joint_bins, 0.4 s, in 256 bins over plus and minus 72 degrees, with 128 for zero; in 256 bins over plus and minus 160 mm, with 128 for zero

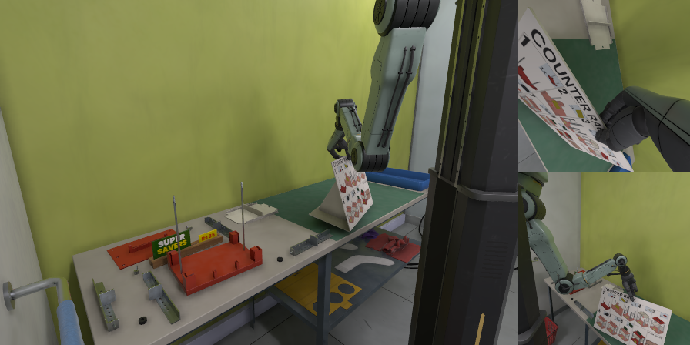R joints 80 16 107 -4 -93 -72, 126 -553 281, -58 -32 -75, 80 -40 -45, 0, tips 20 47 148, 31 65 150, 9 64 148, -14 51 67. Torso joints 831. Base. Camera 287 761 528, 19 -95 -24, -98 -19 -2

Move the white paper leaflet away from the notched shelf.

125 129 122 127 133 131 0 128 128 128 128 128 128 128 128 128 128 128 128 128 128 128 128
